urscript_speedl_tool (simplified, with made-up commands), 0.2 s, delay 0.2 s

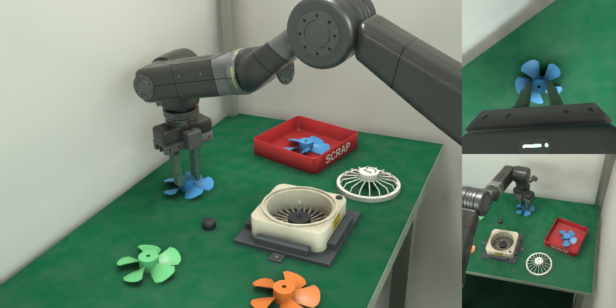R -117 556 1059, 0 100 0, 80 0 60, 31. Camera 584, -2 43 90, 100 5 0

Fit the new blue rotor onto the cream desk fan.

speedl(in_tool([-0.053, 0.017, -0.185, 0.00, 0.00, -0.04]), a=5)
rq_move(206)
